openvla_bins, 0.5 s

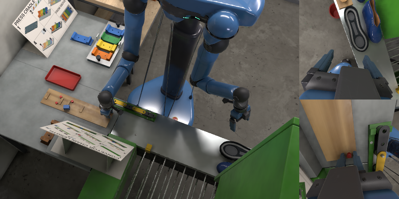R -241 87 1684, -4 43 90, 33 -85 42, 26. L 480 127 1507, 20 67 72, -79 54 -29, 94. Base. Camera 1589, 4 -43 -90

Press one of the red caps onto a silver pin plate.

128 129 130 128 128 128 0 128 128 128 128 128 128 255 128 128 128
